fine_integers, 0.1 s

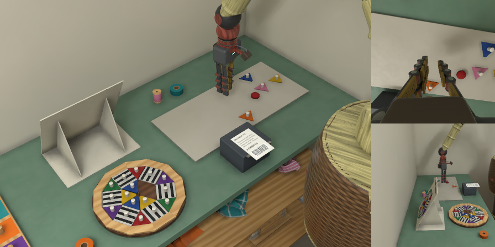R 605 -207 82, 0 2 -100, -11 -99 -2, 24. Camera -24 866 1066, 44 -58 -68, -82 -57 -5
60489,-20688,8166,-31212,1689,-7,2390

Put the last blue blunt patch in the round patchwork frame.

60997,-27478,7950,-31375,460,-68,2391
